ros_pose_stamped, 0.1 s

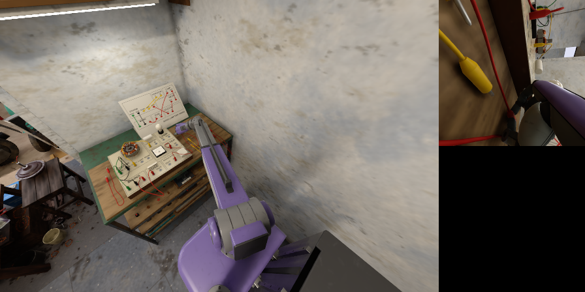R 832 -205 869, 67 -13 -73, 24 97 5, 0, tips 17 37 104, 20 57 103, 7 32 74, -8 28 67, -16 30 59. Base. Head -42 50. Camera 14 118 1673, 48 -43 -76, -67 -74 0
pose: {position: {x: 0.8319, y: -0.2045, z: 0.8694}, orientation: {x: 0.124, y: 0.922, z: -0.021, w: 0.366}}
gripper: {position: 0.0000}
thumb: {thumb_x: 0.0173, thumb_y: 0.0369, thumb_z: 0.1040}
index: {index_x: 0.0195, index_y: 0.0569, index_z: 0.1034}
middle: {middle_x: 0.0068, middle_y: 0.0319, middle_z: 0.0739}
ring: {ring_x: -0.0076, ring_y: 0.0281, ring_z: 0.0673}
little: {little_x: -0.0161, little_y: 0.0299, little_z: 0.0586}
base: {forward: 0.0000, left: 0.0000, turn_left: 0.000}
head: {pan: -0.734, tilt: 0.866}

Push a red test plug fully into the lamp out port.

pose: {position: {x: 0.8315, y: -0.2030, z: 0.8909}, orientation: {x: 0.142, y: 0.927, z: -0.011, w: 0.348}}
gripper: {position: 0.0001}
thumb: {thumb_x: 0.0187, thumb_y: 0.0459, thumb_z: 0.0985}
index: {index_x: 0.0212, index_y: 0.0479, index_z: 0.0979}
middle: {middle_x: 0.0068, middle_y: 0.0317, middle_z: 0.0711}
ring: {ring_x: -0.0081, ring_y: 0.0283, ring_z: 0.0642}
little: {little_x: -0.0162, little_y: 0.0310, little_z: 0.0577}
base: {forward: 0.0001, left: 0.0001, turn_left: 0.000}
